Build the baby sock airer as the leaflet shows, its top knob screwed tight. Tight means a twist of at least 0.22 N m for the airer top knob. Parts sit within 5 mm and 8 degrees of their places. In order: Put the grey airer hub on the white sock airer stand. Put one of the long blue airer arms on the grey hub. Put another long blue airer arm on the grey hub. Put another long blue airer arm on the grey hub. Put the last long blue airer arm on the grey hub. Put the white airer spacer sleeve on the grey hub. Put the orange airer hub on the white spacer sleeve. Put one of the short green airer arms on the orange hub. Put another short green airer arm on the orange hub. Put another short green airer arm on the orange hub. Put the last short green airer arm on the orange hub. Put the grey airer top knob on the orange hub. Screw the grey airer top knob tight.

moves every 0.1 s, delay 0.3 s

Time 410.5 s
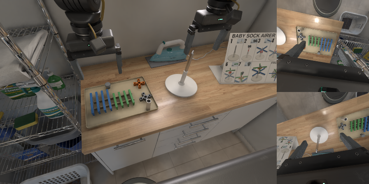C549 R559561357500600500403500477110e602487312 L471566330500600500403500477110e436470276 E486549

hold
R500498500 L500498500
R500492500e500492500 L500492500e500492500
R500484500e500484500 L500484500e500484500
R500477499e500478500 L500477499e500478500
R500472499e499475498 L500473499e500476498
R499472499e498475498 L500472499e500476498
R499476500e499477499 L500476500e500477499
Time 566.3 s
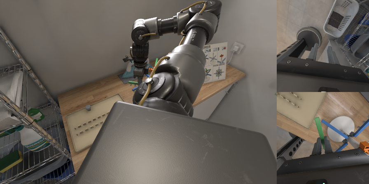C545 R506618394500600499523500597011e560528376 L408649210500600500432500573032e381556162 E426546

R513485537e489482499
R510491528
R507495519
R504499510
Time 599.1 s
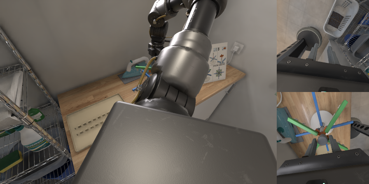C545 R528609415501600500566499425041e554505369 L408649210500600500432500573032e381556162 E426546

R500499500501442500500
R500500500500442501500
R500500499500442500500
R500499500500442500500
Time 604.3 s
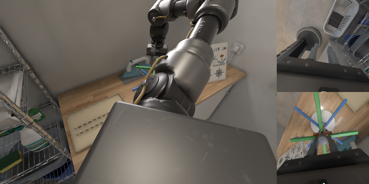C545 R528609415500600500403500524032e564519370 L409649210500600500432500573032e381556162 E426546

R501500499500499500510
R501500499500499500509
hold
hold
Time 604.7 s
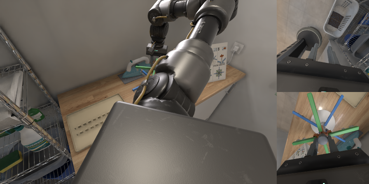C545 R527609415500600500404500527032e564520370 L409649210500600500431500573032e381556162 E426546

R500500500500496500500
R500500500500480500500
R500499500500461500500
R499499500500450500500
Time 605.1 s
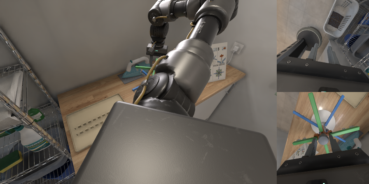C545 R528609415500600500403500525041e564519370 L408649210500600500432500573032e381556162 E426546

R500499499500449500500
R500500499500449500500
R500500500500448500500
R500500500500448500500
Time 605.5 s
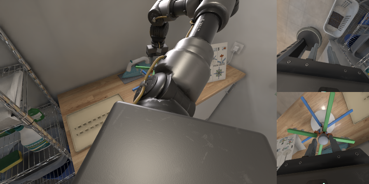C545 R528609415500600500406500465041e563516369 L408649210500600500432500573032e381556162 E426546

R500500500500449500500
R500500500500449500500
R500500500500449500500
R500499499500448500500
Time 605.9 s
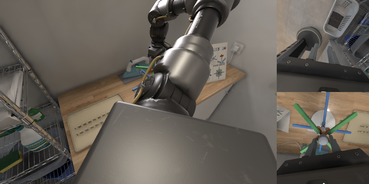C545 R528609415500600500446500416041e561513369 L408649210500600500432500573032e381556162 E426546

R500499499500449500500
R500500500500449500500
R500500500500449500500
R500500500500449500500
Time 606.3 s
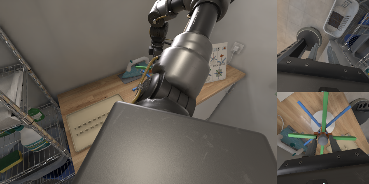C545 R528609415500600500524500403041e557508369 L408649210500600500432500573032e381556162 E426546

R500500500500452500500
R501500500500468500500
hold
hold
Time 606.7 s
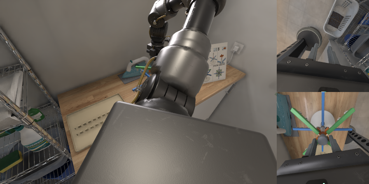C545 R527609415500600500576499435041e554505369 L408649210500600500432500573032e381556162 E426546

R500499500500500501460
hold
hold
hold
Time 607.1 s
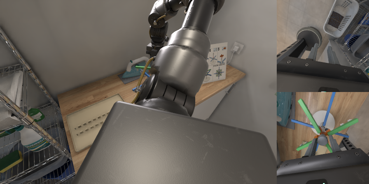C545 R528609415500600500587500451039e552503368 L408649210500600500432500573032e381556162 E426546

R501500499500504499500
R501500499500522499500
R501500499500541500500
R501500499500551500500
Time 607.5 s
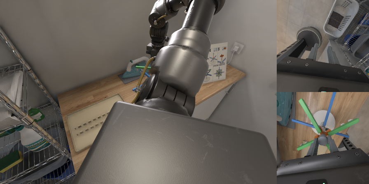C545 R528609415500600500587500450032e553503368 L409649210500600500432500573032e381556162 E426546

R501500499500554500500
R500500499500554500500
R500500500500554500500
R500500500500554500500
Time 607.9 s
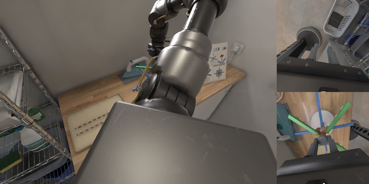C545 R528609415500600500539500408032e557507368 L409649210500600500432500573032e381556162 E426546

R500500500500554500500
R500500500500553500500
R500500500500553500500
R501500501500548500500
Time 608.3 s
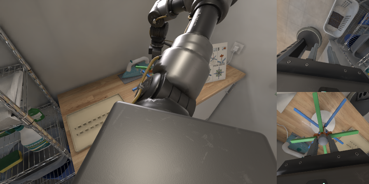C545 R528609415500600500465500406032e560511369 L409649210500600500431500573032e381556162 E426546

R501500501500541500500
R501500501500535500500
R501500501500529500500
R501500501500525500500
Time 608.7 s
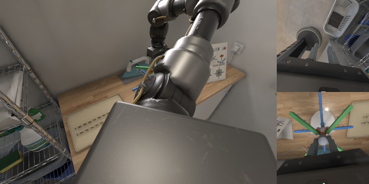C545 R528609415500600500414500448032e562515370 L409649210500600500431500573032e381556162 E426546

R501500501500522500500
R501500501500519500500
R501500501500516500500
R501500501501510500500
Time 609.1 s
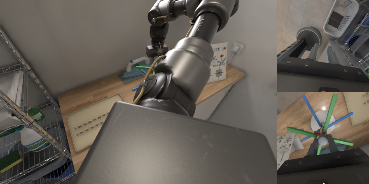C545 R527609415500600500402500482032e563517370 L409649210500600500431500573032e381556162 E426546

hold
hold
hold
R501500501500501500520
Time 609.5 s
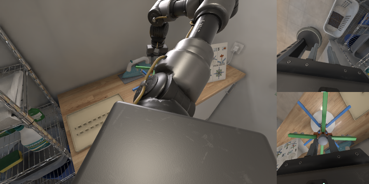C545 R527609415500600500400500496032e563518370 L409649210500600500432500573032e381556162 E426546

hold
hold
hold
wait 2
R500496499
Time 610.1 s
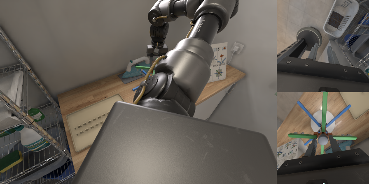C545 R528609415500600500400500497052e563518370 L408649210500600500432500573032e381556162 E426546

R500489499
R496482497
R488476493e493481496
R474475485500496500500e489479497
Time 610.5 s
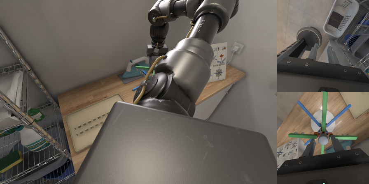C545 R528608415500600500400500497052e564517369 L409649210500600500432500573032e381556162 E426546

R459477476500489500500e482476499
R447484469500480500500e477482504
R442491466499472500500
R442494467499469500500e470492511
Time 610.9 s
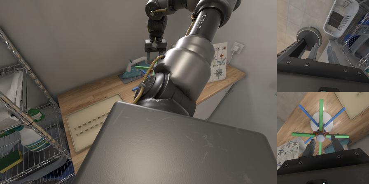C545 R523600412500600500400500495052e561511368 L408649210500600500432500573032e381556162 E426546

R447493469499473500500e467487508
R453491471500480500500e469487506
R460490475500489501500
R469492480
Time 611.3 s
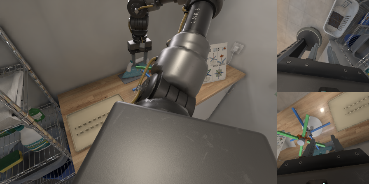C545 R498595398501600500410501457052e548504372 L409649210500600500431500573032e381556162 E426546

R479496486499499501500
R487499492
R493501496
R496501498
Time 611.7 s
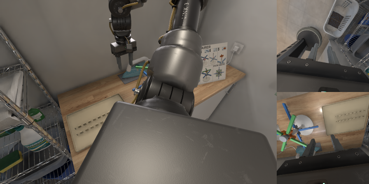C545 R483591389500600501416501445052e539502374 L409649210500600500432500573032e381556162 E426546

hold
hold
hold
hold
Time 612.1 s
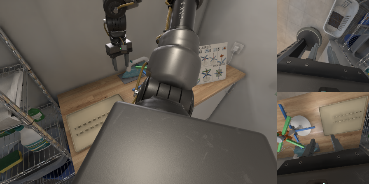C545 R480592387500600500416500445052e537502374 L408649210500600500432500573032e381556162 E426546

hold
hold
hold
hold
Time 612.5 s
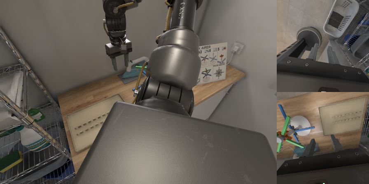C545 R480592387500600500416500445052e537502374 L408649210500600500432500573032e381556162 E426546

hold
hold
hold
hold
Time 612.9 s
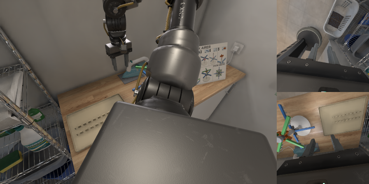C545 R480592387500600500416500445052e537502374 L408649210500600500431500573032e381556162 E426546

hold
hold
hold
hold
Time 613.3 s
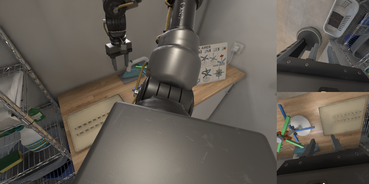C545 R480592387500600500416500445052e537502374 L408649210500600500431500573032e381556162 E426546

done
